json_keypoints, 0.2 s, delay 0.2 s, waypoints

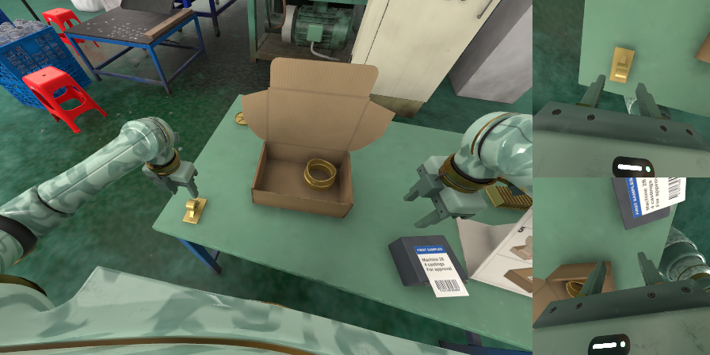R 390 -274 197, -1 1 -100, -99 -17 0, 56. L 372 302 115, 1 -1 -100, -1 -100 1, 54. Base. Head 11 54. Camera 123 14 608, 57 12 -81, 20 -98 0
{"right": {"points": [390.5, -274.8, 316.7, 427.1, -267.9, 196.6, 352.6, -280.5, 196.9]}, "left": {"points": [370.8, 303.1, 235.4, 372.1, 265.5, 115.7, 372.9, 339.4, 115.2]}, "base": [0.0, 0.0, 0.000], "head": [0.199, 0.951]}

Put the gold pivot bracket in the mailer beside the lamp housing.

{"right": {"points": [390.3, -274.5, 316.6, 427.2, -267.8, 196.5, 352.8, -280.6, 196.6]}, "left": {"points": [375.4, 303.8, 191.5, 376.7, 266.4, 71.6, 376.8, 340.3, 71.4]}, "base": [-0.2, 0.0, 0.000], "head": [0.190, 0.947]}
